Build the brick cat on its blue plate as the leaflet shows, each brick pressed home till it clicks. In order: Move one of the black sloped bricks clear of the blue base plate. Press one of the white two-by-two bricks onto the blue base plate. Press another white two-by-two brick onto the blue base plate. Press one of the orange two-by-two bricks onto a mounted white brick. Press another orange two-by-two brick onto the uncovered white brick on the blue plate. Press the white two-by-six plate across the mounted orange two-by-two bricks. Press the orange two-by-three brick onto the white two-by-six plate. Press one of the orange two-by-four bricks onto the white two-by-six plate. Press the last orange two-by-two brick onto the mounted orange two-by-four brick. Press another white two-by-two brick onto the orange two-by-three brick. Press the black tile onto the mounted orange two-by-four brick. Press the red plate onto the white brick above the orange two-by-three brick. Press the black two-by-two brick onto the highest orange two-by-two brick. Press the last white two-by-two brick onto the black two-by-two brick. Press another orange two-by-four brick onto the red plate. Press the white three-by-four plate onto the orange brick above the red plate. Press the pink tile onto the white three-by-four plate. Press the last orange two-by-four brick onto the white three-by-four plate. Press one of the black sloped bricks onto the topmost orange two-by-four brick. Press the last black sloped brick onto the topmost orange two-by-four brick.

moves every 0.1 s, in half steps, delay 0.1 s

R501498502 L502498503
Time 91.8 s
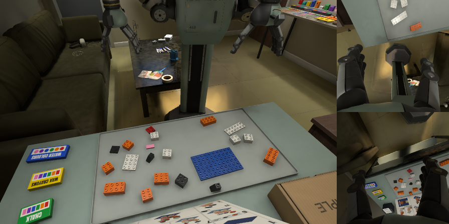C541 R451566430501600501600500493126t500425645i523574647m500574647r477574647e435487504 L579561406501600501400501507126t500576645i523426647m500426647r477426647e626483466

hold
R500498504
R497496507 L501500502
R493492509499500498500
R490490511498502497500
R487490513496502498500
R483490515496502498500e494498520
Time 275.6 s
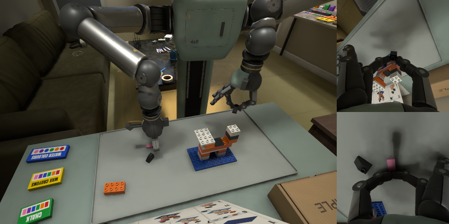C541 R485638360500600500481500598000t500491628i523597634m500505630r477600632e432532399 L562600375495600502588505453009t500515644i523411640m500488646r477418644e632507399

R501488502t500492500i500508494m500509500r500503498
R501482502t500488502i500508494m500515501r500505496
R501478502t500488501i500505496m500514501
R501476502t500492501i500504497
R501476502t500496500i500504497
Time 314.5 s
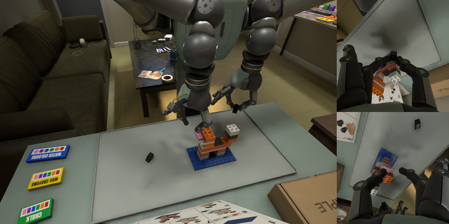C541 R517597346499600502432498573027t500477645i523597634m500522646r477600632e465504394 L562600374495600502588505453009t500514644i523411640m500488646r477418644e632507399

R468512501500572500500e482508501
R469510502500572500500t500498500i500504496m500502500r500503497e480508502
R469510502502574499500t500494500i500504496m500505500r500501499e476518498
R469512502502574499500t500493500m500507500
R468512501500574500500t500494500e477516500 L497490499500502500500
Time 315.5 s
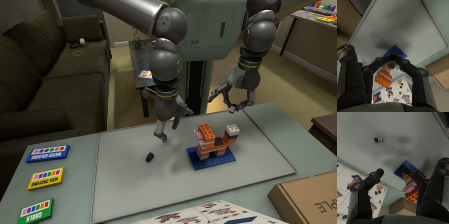C541 R499604346503600503561496579042t500469645i523599632m500529646r477603629e449511396 L555595367496600504577506437009t500514644i523411640m500488646r477418644e625504398

R468516501500572500500e470524504 L424490417498562501500
R469522502499574498500e470528504 L424490417498562501500
R471532501499574498500e472532503 L436496429497554499500
R471540501500574500500 L449504442497544499500
R471544501500574500500 L468508463498528501500
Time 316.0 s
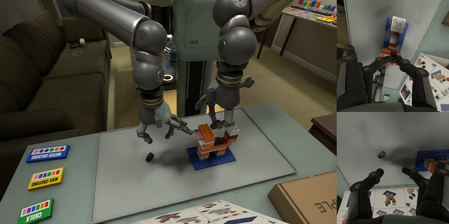C541 R490611345505600501598495520042t500469645i523599632m500529646r477603629e440518398 L535593345499600506533506406009t500514644i523411640m500488646r477418644e592504395

R472546503499572498500 L487508482498514501500
R473544502499570498500 L500506496
R474540504499566498500t500502500i500503497m500499500
R480530502499550498500t500505500m500495500e488522503 L502498503498500501500
R488520503500532500500e497510499 L502498503
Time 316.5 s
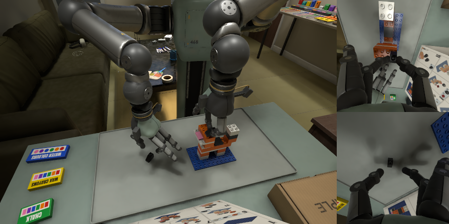C541 R482623345505600498590495457041t500470645i523599632m500529646r477603629e432528399 L532595341499600505524505403009t500514644i523411640m500488646r477418644e583507395

R496508500500516500500t500505500m500495500
Rt500501500i500504496m500499500
Rt500508498i500503497m500489497r500497502
Rt500501500i500504496m500499500r500499500
Rt500505499i500504496m500494499r500499500
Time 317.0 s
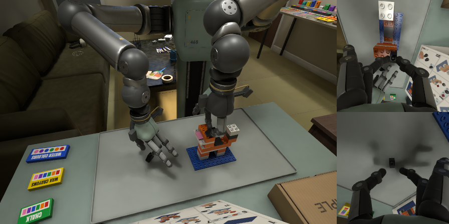C541 R481625345505600497585495447030t500475645i523598633m500523646r477602629e431529400 L532595341499600505524505403009t500514644i523411640m500488646r477418644e584506395

Rt500499501m500503502r500502499
R502498503m500502501r500501500
R504498502r500501500
hold
hold
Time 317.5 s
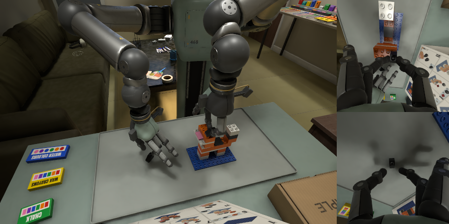C541 R481625345505600497585495447027t500477645i523598633m500521647r477603629e431529400 L532595341499600505524505403009t500514644i523411640m500488646r477418644e584506395

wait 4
L503504501504500500500
L503508501507500500500
L501508502505500501500
L501504502
L502504503
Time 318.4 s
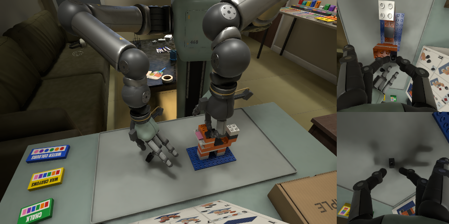C541 R481625345505600497585495447027t500476645i523598633m500522647r477603629e431529399 L532597341499600509524509403009t500514644i523411640m500488646r477418644e582508395

R502496503 L502504503
L502506503
L502508503
L503510505
L503510505
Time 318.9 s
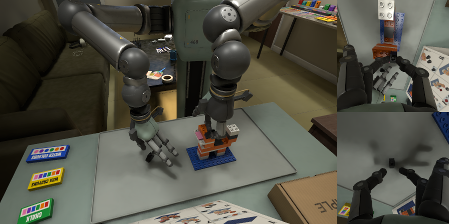C541 R481625345505600497585495447027t500476645i523598633m500522647r477603629e431529400 L532597341498600509524509403009t500514644i523411640m500488646r477418644e582509394

hold
hold
R501506502500502500500 L502504503t500487495m500520491
R501516502 L502502503t500501500m500501500
R501528502500504500500 L502500503m500499500
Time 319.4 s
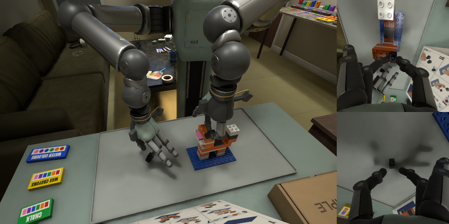C541 R481626345505600497584494447027t500476645i523598633m500522647r477603629e431530399 L532598341498600508524509403010t500515644i523411640m500487646r477418644e582509394

R501534502500506500500t500502500m500498500 L502498503t500501500
R501530502498506501500t500506500m500495500
R501518502498504501500 L504496502t500501500m500500499
R500508504t500506500m500495500 L502486503t500505500i500499499m500496500r500499499
Rt500506500m500495500 L502474503t500508500i500493495m500493500r500489493
